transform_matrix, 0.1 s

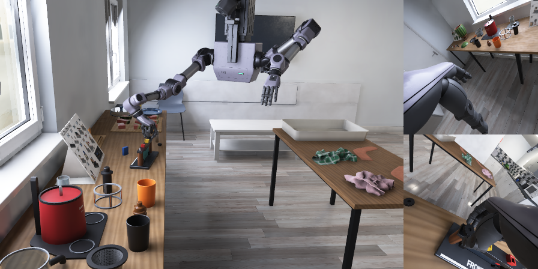R 553 -353 122, 0 0 -100, -33 94 0, 30, tips 15 25 124, 22 69 125, 5 70 125, -11 40 66, -27 38 59. L 517 347 406, 0 0 -100, -100 0 0, 96, tips 15 12 123, 26 -105 124, 5 -106 125, -16 -106 122, -40 -102 103. Base. Camera 2310 773 743, -88 -39 -28, -41 91 3
right matrix: -0.945 -0.328 0.003 0.553 -0.328 0.945 0.002 -0.353 -0.004 0.001 -1.000 0.122; gripper: 0.030; thumb: 0.015 0.025 0.124; index: 0.022 0.069 0.125; middle: 0.005 0.070 0.125; ring: -0.011 0.040 0.066; little: -0.027 0.038 0.059
left matrix: 0.000 -1.000 0.000 0.517 -1.000 0.000 0.000 0.347 0.000 0.000 -1.000 0.406; gripper: 0.096; thumb: 0.015 0.012 0.123; index: 0.026 -0.105 0.124; middle: 0.005 -0.106 0.125; ring: -0.016 -0.106 0.122; little: -0.040 -0.102 0.103
base: 0.000 0.000 0.000

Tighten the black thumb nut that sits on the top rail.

right matrix: -0.953 -0.303 0.003 0.553 -0.303 0.953 0.002 -0.353 -0.004 0.001 -1.000 0.122; gripper: 0.021; thumb: 0.015 0.029 0.124; index: 0.023 0.065 0.125; middle: 0.005 0.065 0.125
